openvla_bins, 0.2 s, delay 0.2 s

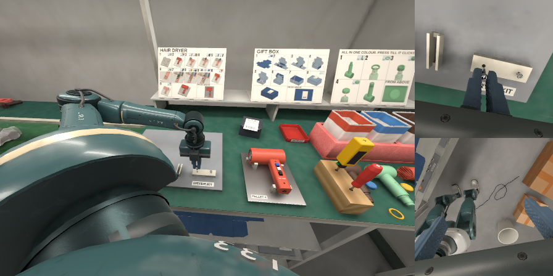R 394 201 -15, 0 78 63, 68 46 -57, 110. L -43 114 574, 0 77 63, 100 5 -6, 8. Base. Head 47 39. Camera 521, 0 -78 -63

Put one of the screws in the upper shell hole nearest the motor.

128 128 128 128 128 128 255 134 108 112 128 128 128 0 128 128 128 128 128
